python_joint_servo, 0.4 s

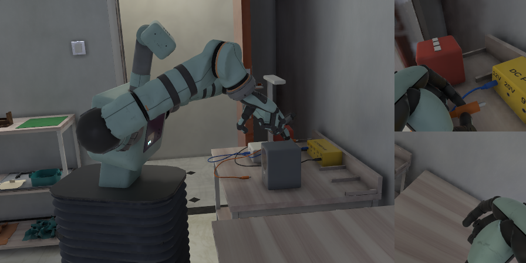R joints 76 97 -32 102 136 -94 58, 508 -333 331, -13 24 -96, 98 14 -10, 37, tips 13 5 95, 13 74 96, 5 37 62. L joints 89 73 -91 104 86 -117 -144, 586 397 85, 57 17 -80, 28 -96 0, 2, tips 14 -26 91, 16 -44 92, 5 -37 53. Torso joints 152. Base. Camera 569 -1200 574, -23 94 -26, 97 22 -6
right.servo_j([1.327, 1.695, -0.559, 1.777, 2.366, -1.649, 1.005])
right.gripper.move(0.037)
right.move_thumb(0.013, 0.005, 0.095)
right.move_index(0.013, 0.074, 0.096)
right.move_middle(0.005, 0.037, 0.062)
left.servo_j([1.556, 1.267, -1.580, 1.819, 1.504, -2.040, -2.505])
left.gripper.move(0.002)
left.move_thumb(0.014, -0.026, 0.091)
left.move_index(0.016, -0.044, 0.092)
left.move_middle(0.005, -0.037, 0.053)
torso.move(0.152)
base.move(0.000, 0.000, 0.000)

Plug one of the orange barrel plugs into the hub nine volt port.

right.servo_j([1.327, 1.697, -0.559, 1.779, 2.368, -1.649, 1.005])
right.move_middle(0.005, 0.037, 0.063)
left.servo_j([1.460, 1.120, -1.555, 1.496, 1.332, -1.803, -2.743])
left.gripper.move(0.000)
left.move_thumb(0.016, -0.038, 0.085)
left.move_index(0.019, -0.032, 0.084)
